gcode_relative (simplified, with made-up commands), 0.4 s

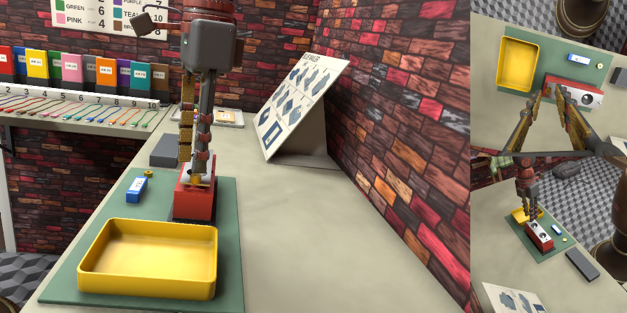R 705 73 121, 0 0 -100, -62 79 0, 32. Camera 884 -328 286, -27 90 -35, 94 33 12

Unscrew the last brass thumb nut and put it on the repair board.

G91 G1 X2.1 Y-1.3 Z-19.4
